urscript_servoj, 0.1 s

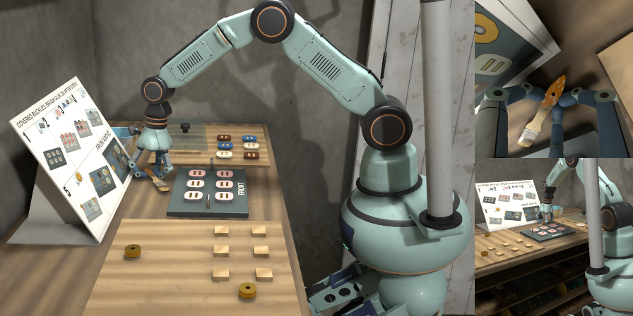R joints 10 34 84 6 46 143, 560 -87 -5, 9 3 -100, -91 -40 -10, 16, tips 0 -22 130, 11 10 127, -5 10 127. Torso joints 150. Base. Camera 361 1170 539, -3 -93 -36, -100 2 3
servoj([0.1705, 0.5892, 1.4700, 0.1123, 0.8068, 2.4893])
rq_move(226)
set_thumb([0.000, -0.022, 0.130])
set_index([0.011, 0.010, 0.127])
set_middle([-0.005, 0.010, 0.127])
set_torso([0.150])
set_base([0.000, 0.000, 0.0000])

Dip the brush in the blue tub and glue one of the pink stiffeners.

servoj([0.1717, 0.5990, 1.4705, 0.1125, 0.8012, 2.4862])
rq_move(252)
set_thumb([0.000, -0.010, 0.125])
set_index([0.006, 0.002, 0.124])
set_middle([-0.001, -0.003, 0.122])
